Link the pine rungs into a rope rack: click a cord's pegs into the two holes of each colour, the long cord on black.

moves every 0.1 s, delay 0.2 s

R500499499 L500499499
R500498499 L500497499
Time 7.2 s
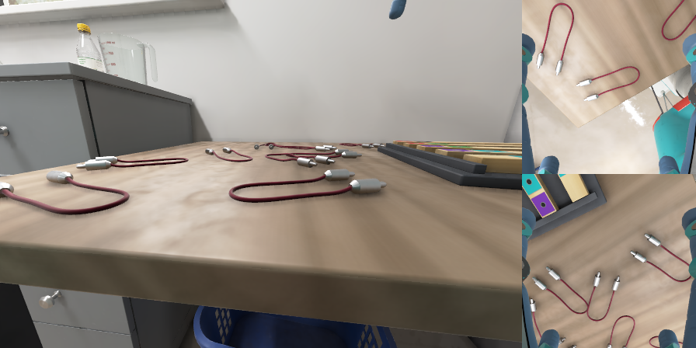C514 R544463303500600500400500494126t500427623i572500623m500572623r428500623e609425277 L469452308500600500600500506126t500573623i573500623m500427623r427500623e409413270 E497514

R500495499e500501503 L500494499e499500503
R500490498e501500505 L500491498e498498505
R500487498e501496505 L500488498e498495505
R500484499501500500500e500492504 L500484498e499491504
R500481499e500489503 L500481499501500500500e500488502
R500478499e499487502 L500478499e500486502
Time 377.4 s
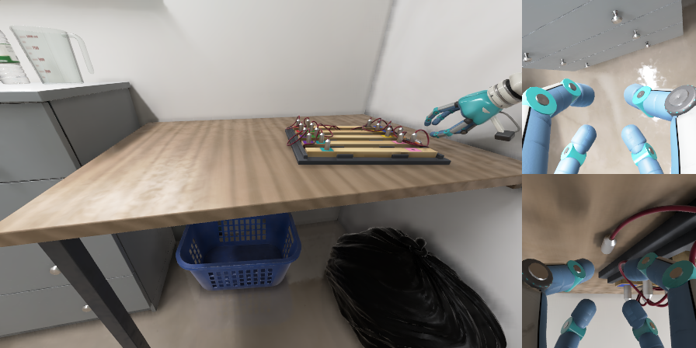C528 R629536389474571566416450521035t500476623i524500623m500524623r476500623e617512287 L364499292464583543580504559035t500525623i524500623m500476623r477500623e362441201 E486529

R497507506498500499500
R495512511498501499500
R494516514497501499500
R494516513497501499500
R495511510
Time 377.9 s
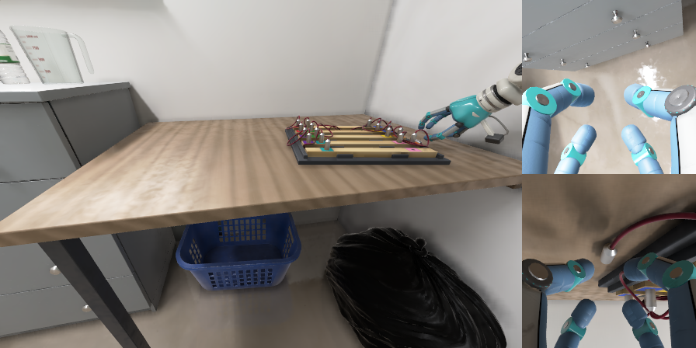C528 R627540393476573564416451523035t500476623i524500623m500524623r476500623e615511290 L364499292464583543580504559035t500525623i524500623m500476623r477500623e362441201 E486529

R498507506
R499503503
R500501501
hold
hold
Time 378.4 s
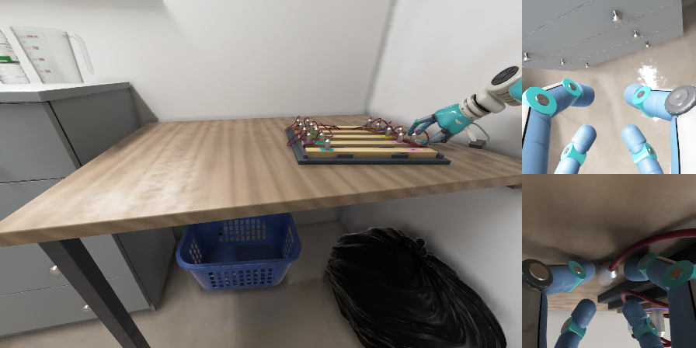C528 R626546397477574563415453525034t500477623i524500623m500524623r476500623e611507296 L364499292464583543580504559035t500525623i524500623m500476623r477500623e362441201 E486529

R500500500t500503501i496500500m500497500r504500500
R500501499t500510501i489500500m500489500r512500500
R499502499t500511500i488500500m500489500r512500500
R499502500500500500500t500506500i489500500m500488500
R500502500t500499500i501500500m500495500r506500500
R500503500t500500499i499500498m500497499r502500499
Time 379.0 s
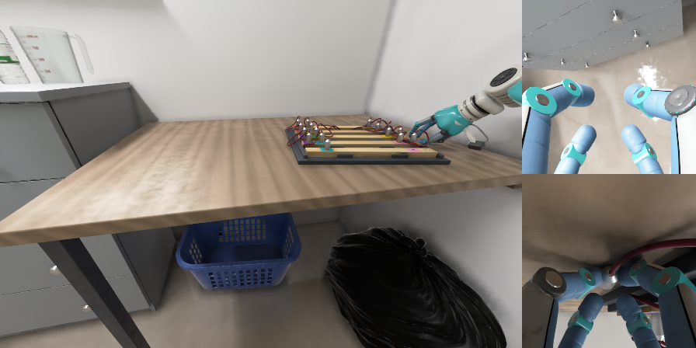C528 R626546397477574563415453525017t500485624i517500624m500516623r486500624e610507296 L364499292464583543580504559035t500525623i524500623m500476623r477500623e362441201 E486529

Rt500518490i475500485m500480487r522500486
R500503499t500530478i459500466m500465467r536500465
Rt500537467i454500448m500462453r539500451
Rm500464456r536500455
Rt500532469i455500448r534500457
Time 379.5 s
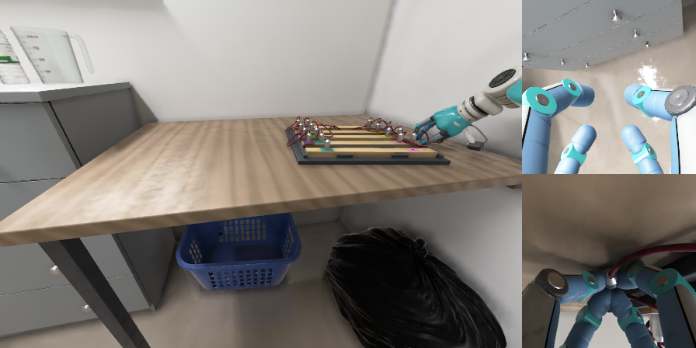C528 R626547397477574563415453525002t500490621i514500623m500506619r497500618e610507297 L364499292464583543580504559035t500525623i524500623m500476623r477500623e362441201 E486529

R501503499m500464458r534500458
hold
hold
hold
hold
hold
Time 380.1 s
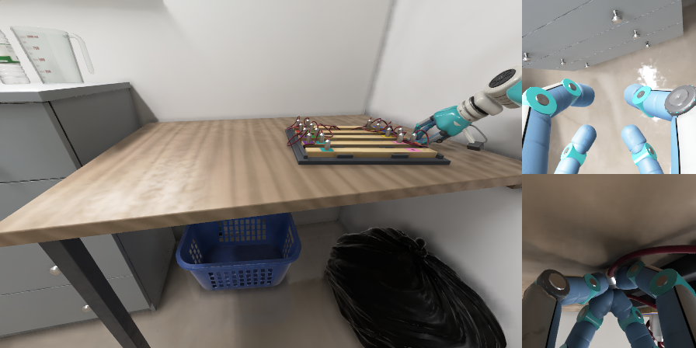C528 R626547397477574563415453524002t500490621i514500622m500506618r498500618e610507297 L364499292464583543580504559035t500525623i524500623m500476623r477500623e362441201 E486529

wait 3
R500498499500499499500
R500491498500498497500
R501480495502495493500t500530472i456500452m500466461r533500461
R503471490504491487500t500528476i457500458m500468467r530500467
R506469480506485480500
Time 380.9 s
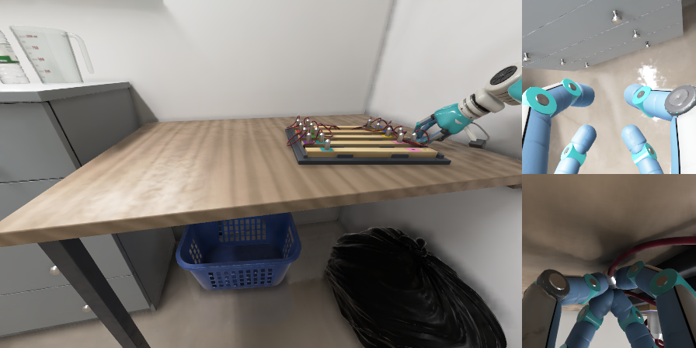C528 R625544397478575562413455522002t500490621i514500622m500506618r498500618e611507296 L364499292464583543580504559035t500525623i524500623m500476623r477500623e362441201 E486529

R507472469507481475500
R507477459506477469500t500530474i456500455m500466464r532500464
R503481455506474465500t500532470i455500448m500464458r534500458e531507454
R494484458505473464500e527502457
R484487462503473462500e524495462
